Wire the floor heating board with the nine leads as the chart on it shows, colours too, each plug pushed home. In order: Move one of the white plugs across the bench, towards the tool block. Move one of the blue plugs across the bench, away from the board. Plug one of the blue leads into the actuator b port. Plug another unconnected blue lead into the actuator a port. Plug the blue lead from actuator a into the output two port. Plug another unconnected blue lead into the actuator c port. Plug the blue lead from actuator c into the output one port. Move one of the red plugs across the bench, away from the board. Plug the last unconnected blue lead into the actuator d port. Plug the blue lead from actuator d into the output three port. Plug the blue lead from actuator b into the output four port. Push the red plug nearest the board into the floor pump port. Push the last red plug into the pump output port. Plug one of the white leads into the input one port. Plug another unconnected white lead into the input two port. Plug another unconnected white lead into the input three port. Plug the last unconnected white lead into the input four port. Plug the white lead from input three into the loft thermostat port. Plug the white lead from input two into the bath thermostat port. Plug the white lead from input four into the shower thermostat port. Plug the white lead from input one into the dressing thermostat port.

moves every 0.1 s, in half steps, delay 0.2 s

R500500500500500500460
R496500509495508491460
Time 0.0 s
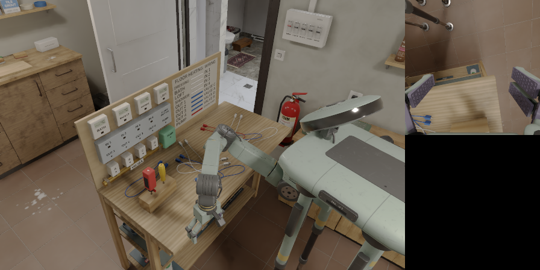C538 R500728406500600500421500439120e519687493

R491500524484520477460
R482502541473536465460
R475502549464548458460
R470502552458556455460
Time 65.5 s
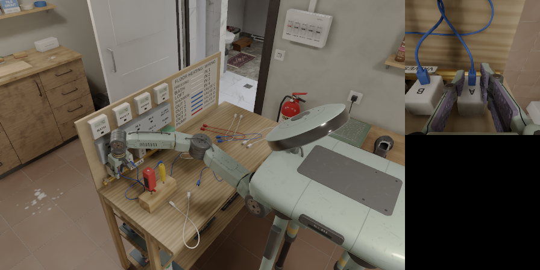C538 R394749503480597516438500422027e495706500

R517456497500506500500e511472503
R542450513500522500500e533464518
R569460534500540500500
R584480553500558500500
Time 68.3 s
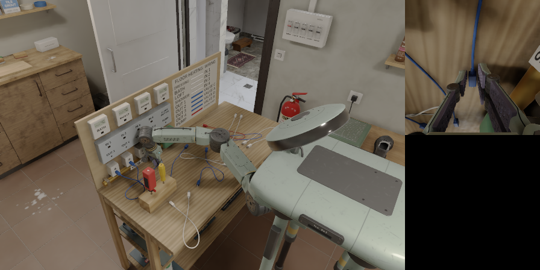C538 R437769540514596522414500550016e518712518

hold
R500494500
R499472498500496500500
R496446493500486500500e507468496
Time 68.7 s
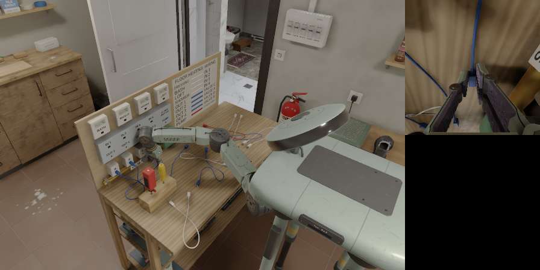C538 R437769540513596523414500550013e518712518

R489426481500466500500e509458495
R480414465500444500500e510454494
R475410452500426500500e512454493
R469408444499412498500e511458491
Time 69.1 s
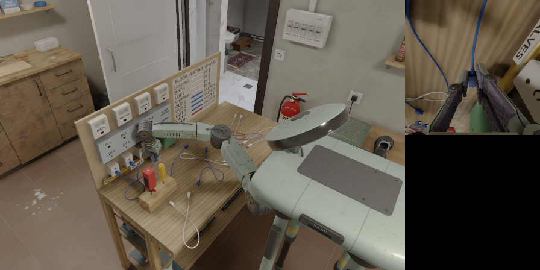C538 R435756537508597525406500533013e519706517

R461410437499404498500e501466490
R451412436498402501500e490472487
R440424445498412501500e471478478
R431440461500428500500e454486469
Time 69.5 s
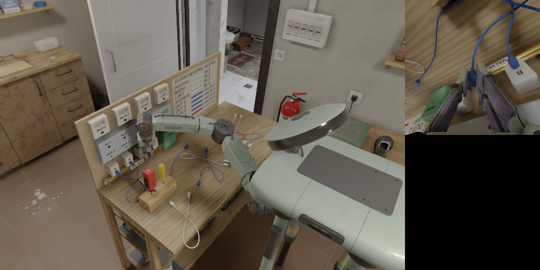C538 R427736524491597525406500466013e521697516

R435462480500448500500
R447482496501466502500
R470496504501484502500
hold
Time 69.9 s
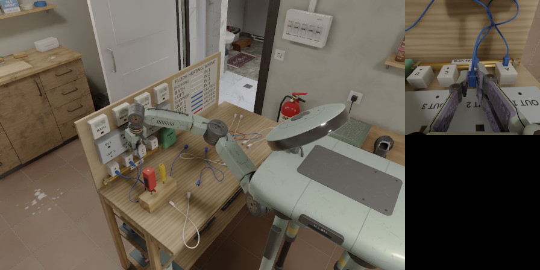C538 R414724517481597517433500426013e512693509

hold
hold
R499502503
R496502505500498500500
